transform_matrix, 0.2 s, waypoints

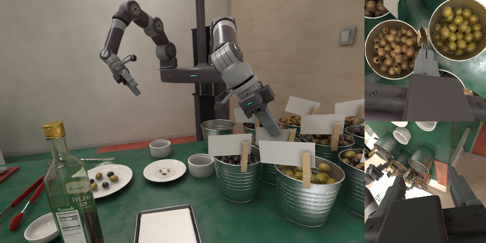R 456 -45 270, -3 73 -68, -61 -55 -57, 72. L 517 571 185, -23 49 -84, 97 19 -16, 1. Camera 1052 690 376, -75 -60 -29, -61 79 -7
right matrix: 0.793 -0.608 -0.026 0.456 -0.400 -0.553 0.731 -0.045 -0.459 -0.569 -0.682 0.270; gripper: 0.072
left matrix: -0.085 0.969 -0.231 0.517 0.852 0.191 0.487 0.571 0.516 -0.155 -0.842 0.185; gripper: 0.001

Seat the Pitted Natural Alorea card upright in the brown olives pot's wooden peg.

right matrix: 0.793 -0.608 -0.026 0.457 -0.400 -0.553 0.731 -0.046 -0.459 -0.570 -0.682 0.270
left matrix: -0.056 0.977 -0.206 0.516 0.872 0.148 0.466 0.571 0.486 -0.154 -0.860 0.187; gripper: 0.000
